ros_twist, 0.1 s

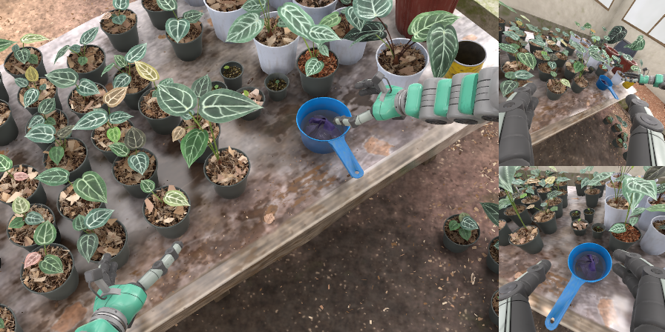R 857 -74 225, 68 45 -58, 56 -83 1, 92, tips 0 -55 146, 12 54 147, -12 54 147. L 601 489 370, 79 -48 -39, -33 -86 39, 126, tips 0 75 145, 12 -74 147, -12 -74 147. Camera 89 400 1355, 52 -14 -84, -36 -93 -7

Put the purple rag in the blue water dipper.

right_twist: {linear: {x: -0.065, y: 0.000, z: 0.059}, angular: {x: 0.02, y: -0.10, z: 0.02}}
right_gripper: {position: 0.093}
right_thumb: {thumb_x: 0.000, thumb_y: 0.000, thumb_z: 0.000}
right_index: {index_x: 0.000, index_y: 0.000, index_z: 0.000}
right_middle: {middle_x: 0.000, middle_y: 0.000, middle_z: 0.000}
left_twist: {linear: {x: -0.012, y: 0.019, z: -0.009}, angular: {x: 0.00, y: 0.00, z: 0.01}}
left_gripper: {position: 0.126}
left_thumb: {thumb_x: 0.000, thumb_y: 0.000, thumb_z: 0.000}
left_index: {index_x: 0.000, index_y: 0.000, index_z: 0.000}
left_middle: {middle_x: 0.000, middle_y: 0.000, middle_z: 0.000}
